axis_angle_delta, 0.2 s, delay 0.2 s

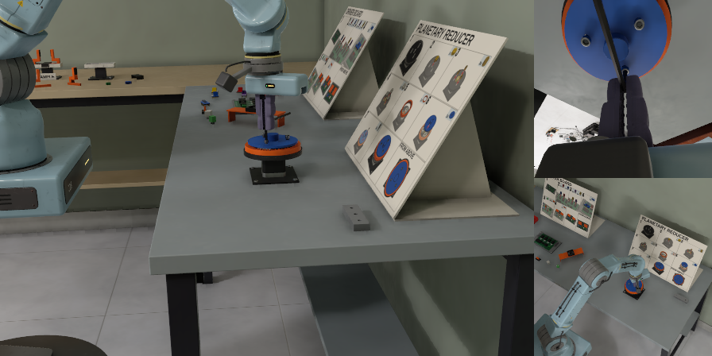R 558 -141 107, 1 0 -100, 82 -57 1, 3. Camera 469 -1267 349, 8 95 -29, 100 -9 -2

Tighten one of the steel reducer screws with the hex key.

position: 0.3 -0.1 -0.1; rotation: 0.01 0.01 -1.00 52.9; gripper: 0.0
